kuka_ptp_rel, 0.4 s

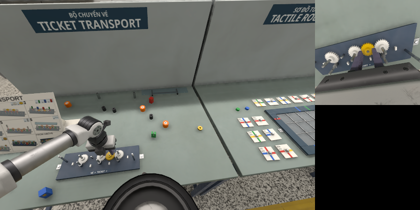R joints -97 103 108 132 92 68 -32, 530 199 870, 0 0 -100, -2 -100 0, 27. Torso joints 677. Base. Camera 250 -10 1470, 69 -9 -72, -12 -99 0

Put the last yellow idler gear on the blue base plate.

PTP_REL {A1 5.51, A2 1.29, A3 -5.37, A4 -13.15, A5 -8.77, A6 5.48, A7 23.79}
GRIP(33.5)
